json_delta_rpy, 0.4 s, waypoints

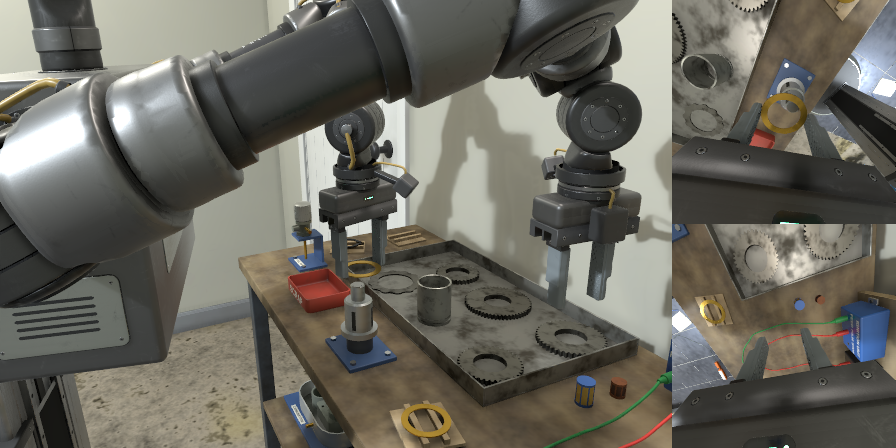R 595 -123 172, 0 0 -100, 99 14 0, 46. L 379 94 147, 0 0 -100, -89 -45 0, 61. Base. Camera 231 -646 465, 14 94 -32, 98 -17 -5

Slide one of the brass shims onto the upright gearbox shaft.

{"right": {"position": {"x": 0.3, "y": 0.5, "z": -0.3}}, "left": {"position": {"x": -6.4, "y": -14.3, "z": -7.4}, "rotation": {"roll": -0.2, "pitch": 0.2, "yaw": -2.5}, "grip": 0.50}}
